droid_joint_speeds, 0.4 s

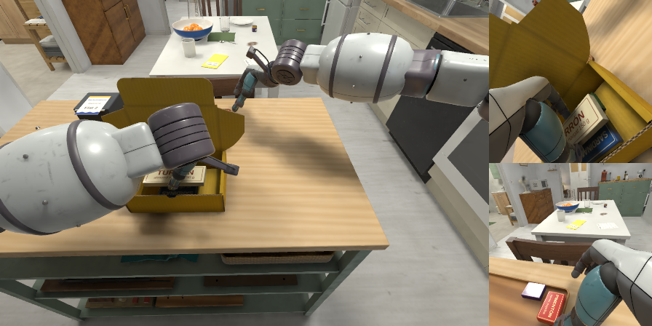R joints 110 61 -90 97 56 -39 88, 876 -303 92, 24 52 -82, 91 -42 0, 53, tips 21 8 153, 22 108 154, 9 55 93. L joints 101 25 -82 121 32 -104 53, 641 -36 74, 16 40 -90, -91 40 1, 32, tips 22 -22 153, 22 -94 155, 9 -56 78. Torso joints 414. Base. Camera 218 -33 516, 63 -28 -72, -41 -91 0

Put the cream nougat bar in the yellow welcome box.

[0.00, 0.00, 0.00, 0.00, 0.00, 0.00, 0.00, 0.55, 0.000, 0.000, 0.000, 0.000, 0.000, 0.000, 0.000, 0.000, 0.000, -0.07, 0.01, -0.09, -0.04, -0.10, 0.08, 0.03, 0.86, 0.000, 0.000, 0.000, 0.000, 0.000, 0.000, 0.000, 0.000, 0.000, -0.001, 0.000, 0.000, 0.000]
